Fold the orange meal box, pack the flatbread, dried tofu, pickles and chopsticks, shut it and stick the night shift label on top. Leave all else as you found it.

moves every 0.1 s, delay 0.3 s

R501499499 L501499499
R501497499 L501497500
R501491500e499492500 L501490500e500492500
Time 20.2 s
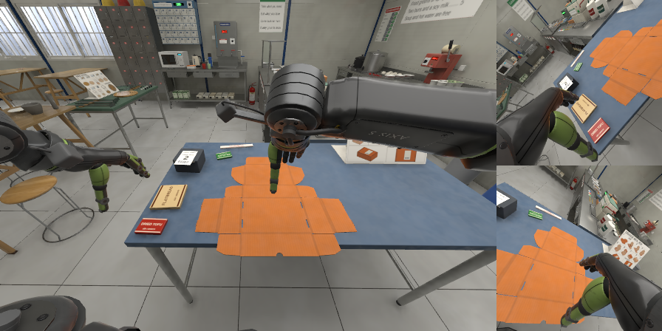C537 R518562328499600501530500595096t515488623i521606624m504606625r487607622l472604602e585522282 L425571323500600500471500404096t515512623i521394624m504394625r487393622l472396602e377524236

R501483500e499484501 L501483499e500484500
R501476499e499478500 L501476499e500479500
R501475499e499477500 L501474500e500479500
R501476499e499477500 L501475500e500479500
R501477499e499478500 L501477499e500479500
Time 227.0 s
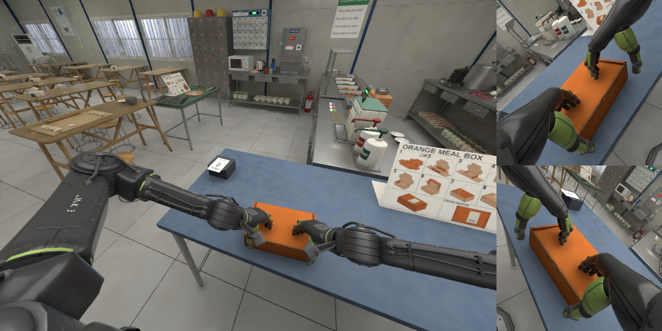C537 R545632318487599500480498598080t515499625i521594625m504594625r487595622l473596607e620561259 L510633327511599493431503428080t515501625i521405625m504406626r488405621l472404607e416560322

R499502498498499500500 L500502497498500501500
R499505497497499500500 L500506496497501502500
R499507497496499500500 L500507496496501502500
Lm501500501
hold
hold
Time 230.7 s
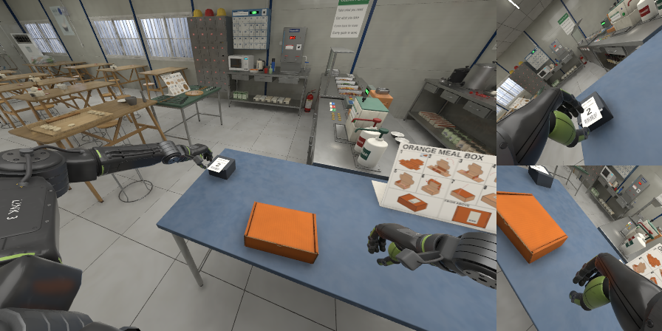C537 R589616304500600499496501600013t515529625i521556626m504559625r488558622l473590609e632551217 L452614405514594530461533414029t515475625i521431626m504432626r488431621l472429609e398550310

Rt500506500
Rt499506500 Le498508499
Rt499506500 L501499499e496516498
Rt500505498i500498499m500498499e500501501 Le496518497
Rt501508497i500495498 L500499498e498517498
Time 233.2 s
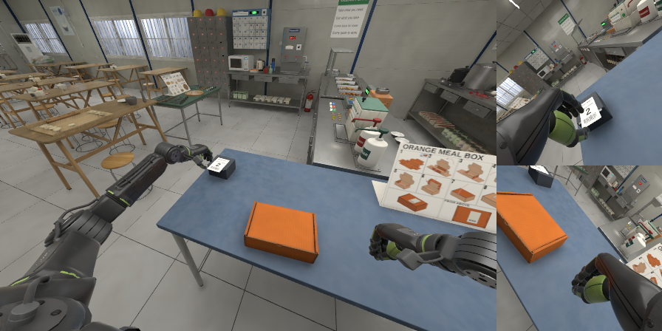C537 R589616304500600499496501600000t515541624i521551626m504550625r488551622l472590609e632551217 L452614405514594530461533414029t515475625i521431626m504432626r488431621l472429609e403591304

Le507505500
L499498499500499500500
hold
hold
L496513500512500495500
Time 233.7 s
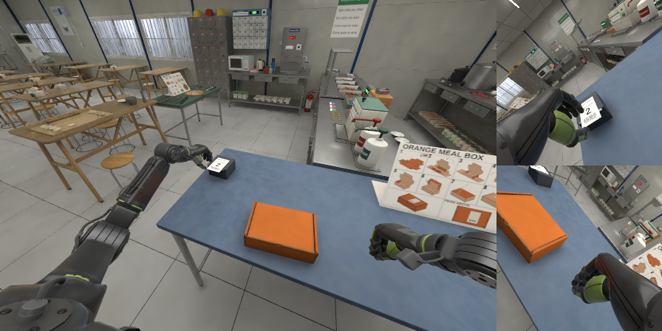C537 R589616304500600499496501600000t515541624i521551626m504550625r488551622l472590609e632551217 L452614405514594530461533414029t515475625i521431626m504432626r488431621l472429609e411599303

L492525501522500490500
L490524499520500491500
L492515500515499494500
L495512500512499495500
L497512500511500495500
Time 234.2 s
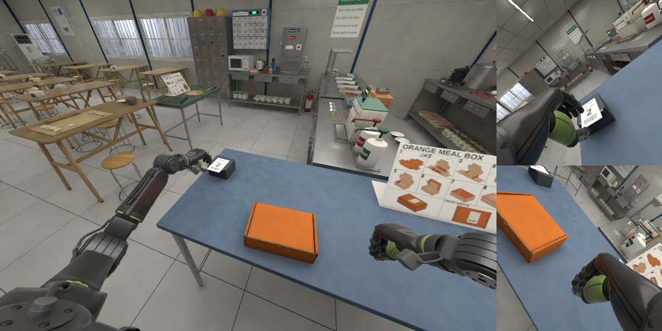C537 R589616304500600499496501600000t515541624i521551626m504550625r488551622l472590609e632551217 L451620406520587545464549420029t515475625i521431626m504432626r488431621l472429609e409606296

L497511500511500495500e495501494
L497510502509500496500e508509496
L500509504508500496500e523518498
L502507506509500497500e536522500
L503509506509500497500
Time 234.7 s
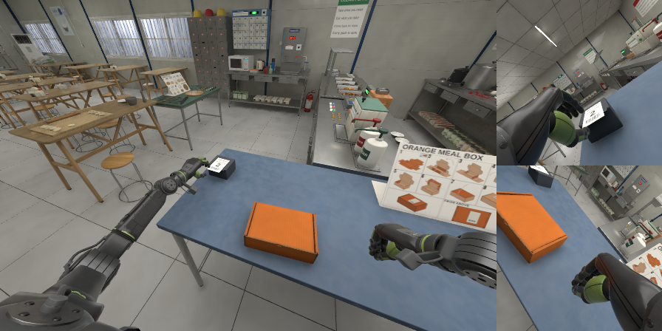C537 R589616304500600499496501600000t515541624i521551626m504550625r488551622l472590609e632551217 L448626407528571564471570435029t515475625i521431626m504432626r488431621l472429609e407609289

L502509505508500497500
L502509504508499497500
L502508505509499497500e537505510
L503508504507500498500e530501511
L503503502504500499500
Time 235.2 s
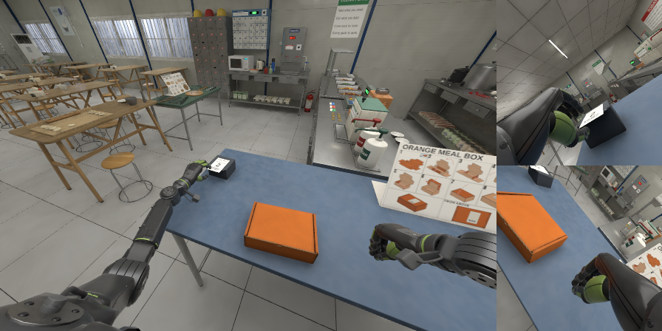C537 R589616304500600499496501600000t515541624i521551626m504550625r488551622l472590609e632551217 L449632411533560573476580445029t515475625i521431626m504432626r488431621l472429609e425619289

hold
L499499499
hold
L501500504
L507503516502500499500
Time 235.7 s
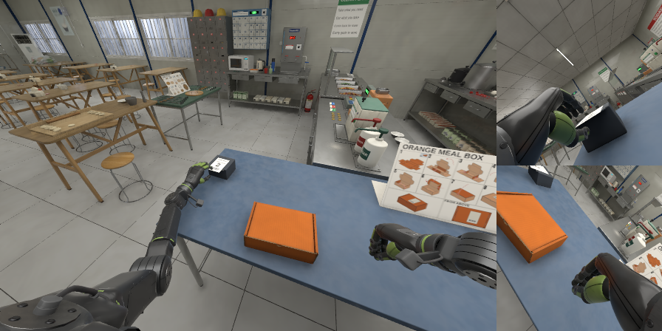C537 R589616304500600499496501600000t515541624i521551626m504550625r488551622l472590609e632551217 L450635413535551579479586454029t515475625i521431626m504432626r488431621l472429609e437621292

L511504523503500498500t500494500i500505500m500506500r500504500l500505500
L510502519502500499500
L505499511t500494500i500506500m500506500r500504500l500505500
Lt500495500i500506500m500506500r500504500l500505500
L499498499t500495500i500506500m500506500r500504500l500505500
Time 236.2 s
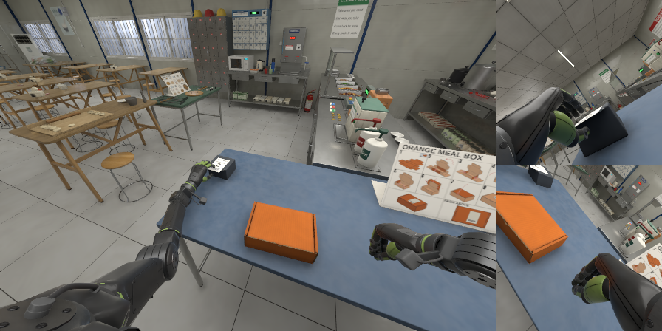C537 R589616304500600499496501600000t515541624i521551626m504550625r488551622l472590609e632551217 L453636419535548580481587456027t515474625i521432626m504433626r488432621l472430609e441615301

Lt500495500i500506500m500506500r500504500l500505500
Lt500495500i500506500m500506500r500504500l500505500
L500499500t500495500i500506500m500506500r500504500l500505500
Lt500495500i500506500m500505500r500505500l500505500
Lt500498499i500503499m500501499r500507500l500507500
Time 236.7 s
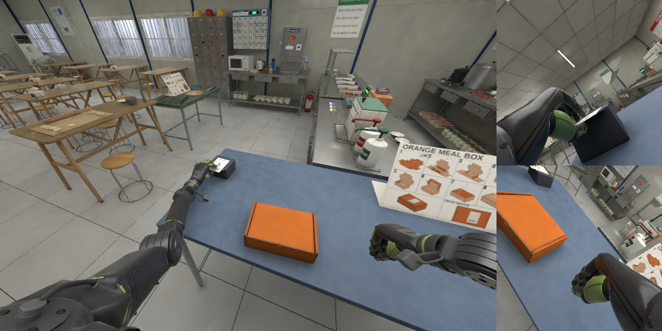C537 R589616303500600499496501600000t515541624i521551626m504550625r488551622l472590609e632551217 L454637422535548580481588456008t515465625i521442626m504443626r488439621l472438609e442612304

Lt500493497i500504498m500502498r500510500l500507500
Lt501488495i499506497m500504497
Lt501485494i499505497
L499500498500500500500i499505497
Li500505497
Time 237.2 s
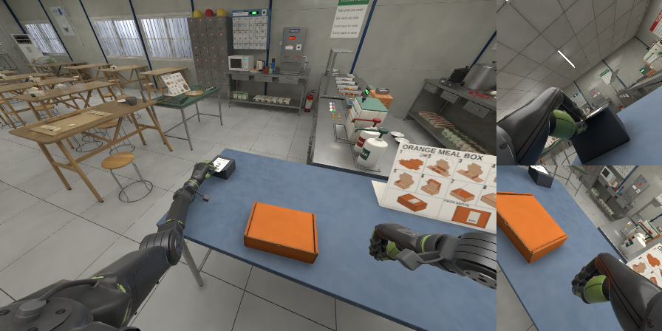C537 R589616304500600499496501600000t515541624i521551626m504550625r488551622l472590609e632551217 L454636422535548580481588456000t515462625i521448626m504447626r488448622l472448610e442611305

Li500505497r501504498
Li500505497
R499499499 L498500496
L496497491
L493493485
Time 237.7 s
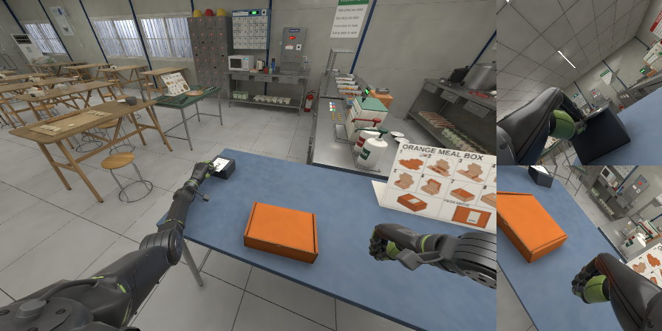C537 R589616304500600499496501600000t515541624i521551626m504550625r488551622l472590609e632551217 L454636422535548581481588457000t515461624i521449626m504448625r487450622l472450609e442611305

L491489480
L492486481
L492486483
L492483483499500500500
L490475479497500501500e468508475
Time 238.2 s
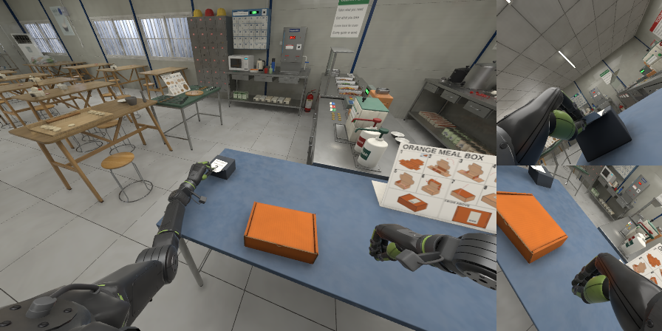C537 R589616303500600499496501600000t515541624i521551626m504550625r488551622l472590609e632551217 L452633416535548580481588456000t515460623i521450625m504448625r488453621l472450609e440618297

L488467475496500501500e452502473
L487464473496500501500e443492475
R500498499500499499500 L494469474497500501500e444483480
R502499501500498500500 L508482478
R503500502500497500500 L520492482499500500500e457473496
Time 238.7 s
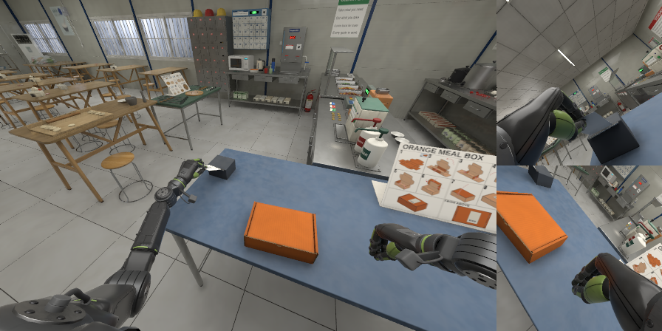C537 R589616304499600499496501600000t515541624i521551626m504550625r488551622l472590609e632551217 L446620405534552578479585452000t515460623i521450625m504448625r488454621l472450609e425622284

R505500502500496500500 L525495483e448454507
R505499502500495500500 L525495479t503488496i500504497r500499500e458454510
R506498503500494500500 L532497472499499499500e478470508
R507499504500493500500 L541496465499499500500e491485506
R508499504501492500500 L545495463499498500500
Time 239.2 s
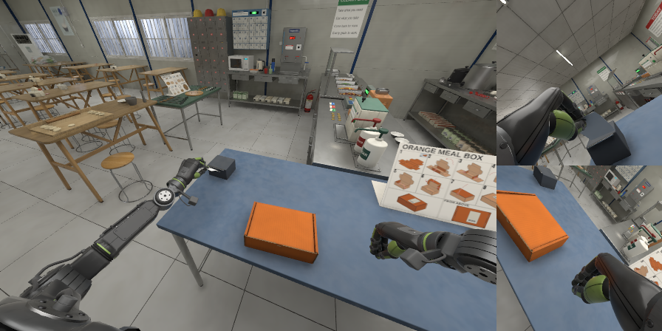C537 R591616305500600499490501600000t515541624i521551626m504550625r488551622l472590609e632551217 L454613394533554578478584450000t515460623i521450625m504448625r488454621l472450609e397607280

R509499504501492500500 L546494463499498500500t501491497i498508497
R509499505500492500500 L546494463
R508499505500492500500 L545494463500499500500
R507498505500492500500 L545494463500498500500
R508498505500492500500 L545494463499498501500
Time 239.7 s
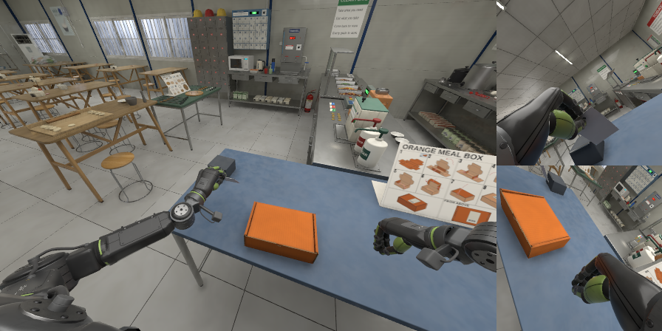C537 R595616307500600499476501597000t515541624i521551626m504550625r488551622l472590609e632551217 L476611375530555578480583448000t515458623i521447625m504448625r488453621l472450609e392600283

R508499505500492500500 L545494463e538530500
R508499504501492500500 L545494463500499500500e543531497
R508499504501492500500 L544494463499498500500
R508498505500492500500 L544494463
R507498505500492500500 L545494463500499500500
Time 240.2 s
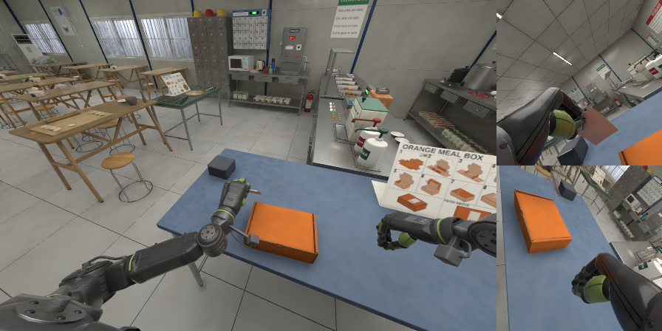C537 R600616311500600499461501592000t515541624i521551626m504550625r488551622l472590609e632550219 L501609355527557578481582447000t515458623i520447625m504448625r488453621l472450609e408613285

R507498505500492500500 L544494464500498500500
R507499505500492500500 L544494464499498500500e555513491
R506499505500493500500 L539495467e548507493
R503498502500496500500 L523497480e528503496
hold
